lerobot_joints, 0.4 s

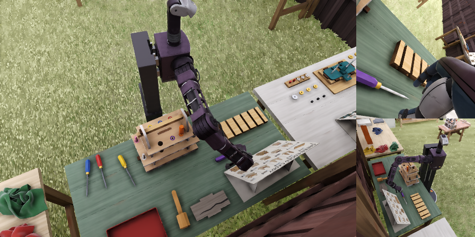R joints 25 101 -71 74 -18 66 35, 267 -519 159, 24 -2 -97, 15 99 2, 27, tips 13 12 105, 12 67 106, 5 37 62, -9 34 56, -18 33 50. Torso joints 767. Base. Camera -158 -855 1300, 13 48 -87, 97 -25 1
{"j1.pos": 24.5, "j2.pos": 100.9, "j3.pos": -71.0, "j4.pos": 74.3, "j5.pos": -18.3, "j6.pos": 65.8, "j7.pos": 34.9, "grip.pos": 34, "thumb_x.pos": 12.7, "thumb_y.pos": 12.1, "thumb_z.pos": 104.7, "index_x.pos": 12.4, "index_y.pos": 66.7, "index_z.pos": 105.6, "middle_x.pos": 5.3, "middle_y.pos": 36.8, "middle_z.pos": 62.3, "ring_x.pos": -8.8, "ring_y.pos": 33.8, "ring_z.pos": 56.0, "little_x.pos": -17.7, "little_y.pos": 33.3, "little_z.pos": 49.6, "t1.pos": 766.9, "forward.pos": 0.0, "left.pos": 0.0, "turn_left.pos": 0.0}

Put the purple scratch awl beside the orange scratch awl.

{"j1.pos": 22.6, "j2.pos": 95.2, "j3.pos": -79.6, "j4.pos": 69.1, "j5.pos": -14.4, "j6.pos": 67.7, "j7.pos": 9.1, "grip.pos": 33, "thumb_x.pos": 12.7, "thumb_y.pos": 11.9, "thumb_z.pos": 104.7, "index_x.pos": 12.5, "index_y.pos": 66.5, "index_z.pos": 105.7, "middle_x.pos": 5.4, "middle_y.pos": 36.8, "middle_z.pos": 62.4, "ring_x.pos": -8.8, "ring_y.pos": 33.8, "ring_z.pos": 55.9, "little_x.pos": -17.4, "little_y.pos": 33.3, "little_z.pos": 49.7, "t1.pos": 767.0, "forward.pos": 0.0, "left.pos": 0.1, "turn_left.pos": 0.0}
